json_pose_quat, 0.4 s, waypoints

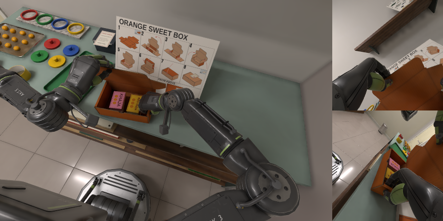R 459 -135 921, 15 4 -99, 3 100 4, 5, tips 15 40 121, 20 58 123, 4 61 124, -12 66 121, -28 61 109. L 482 8 1110, 77 -10 -63, -62 7 -78, 0, tips 15 -40 124, 20 -54 126, 4 -52 126, -13 -49 121, -27 -52 109. Base. Camera 184 -249 1510, 46 7 -89, 28 -96 6
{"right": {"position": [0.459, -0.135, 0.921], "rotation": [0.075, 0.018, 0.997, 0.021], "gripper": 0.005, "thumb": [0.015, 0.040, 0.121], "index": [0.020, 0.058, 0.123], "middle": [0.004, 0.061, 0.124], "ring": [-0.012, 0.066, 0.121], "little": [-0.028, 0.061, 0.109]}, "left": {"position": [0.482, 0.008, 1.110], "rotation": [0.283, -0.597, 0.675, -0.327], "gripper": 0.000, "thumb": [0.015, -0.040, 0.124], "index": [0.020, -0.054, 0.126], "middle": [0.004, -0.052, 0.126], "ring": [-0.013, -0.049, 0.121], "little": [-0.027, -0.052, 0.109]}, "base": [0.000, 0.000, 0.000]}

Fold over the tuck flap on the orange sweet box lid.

{"right": {"position": [0.443, -0.132, 0.919], "rotation": [0.068, 0.002, 0.997, 0.022], "gripper": 0.000, "thumb": [0.020, 0.067, 0.107], "index": [0.020, 0.040, 0.117], "middle": [0.005, 0.049, 0.120], "ring": [-0.012, 0.062, 0.120], "little": [-0.027, 0.059, 0.108]}, "left": {"position": [0.478, 0.007, 1.109], "rotation": [0.272, -0.568, 0.699, -0.339], "thumb": [0.016, -0.059, 0.117], "index": [0.020, -0.041, 0.121], "middle": [0.004, -0.049, 0.124], "ring": [-0.012, -0.045, 0.119], "little": [-0.027, -0.051, 0.109]}}
